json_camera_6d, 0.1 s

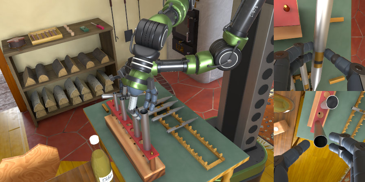R 21 60 736, 11 79 61, 61 -54 58, 35, tips 0 -27 145, 12 26 147, -12 25 147. L -70 15 1141, -22 72 66, -30 -69 65, 17, tips 0 16 145, 12 -18 147, -12 -18 146. Base. Camera 767, -8 -82 -56
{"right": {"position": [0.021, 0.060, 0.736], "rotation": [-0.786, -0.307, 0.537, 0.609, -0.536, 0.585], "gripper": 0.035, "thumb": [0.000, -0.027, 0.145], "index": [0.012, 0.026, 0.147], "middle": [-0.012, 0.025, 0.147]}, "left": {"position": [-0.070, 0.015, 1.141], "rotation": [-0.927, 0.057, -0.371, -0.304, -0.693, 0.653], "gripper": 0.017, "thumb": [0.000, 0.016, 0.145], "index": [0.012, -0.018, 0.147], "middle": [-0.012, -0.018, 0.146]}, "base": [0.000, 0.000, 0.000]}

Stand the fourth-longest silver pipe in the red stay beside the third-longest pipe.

{"right": {"position": [0.020, 0.043, 0.727], "rotation": [-0.758, -0.330, 0.562, 0.641, -0.531, 0.554], "gripper": 0.029, "thumb": [0.000, -0.025, 0.145], "index": [0.012, 0.023, 0.147], "middle": [-0.012, 0.023, 0.147]}, "left": {"position": [-0.045, -0.004, 1.079], "rotation": [-0.860, -0.206, -0.466, -0.145, -0.777, 0.612], "gripper": 0.002, "thumb": [0.000, 0.001, 0.139], "index": [0.012, -0.003, 0.142], "middle": [-0.012, -0.006, 0.142]}, "base": [0.000, 0.000, 0.000]}
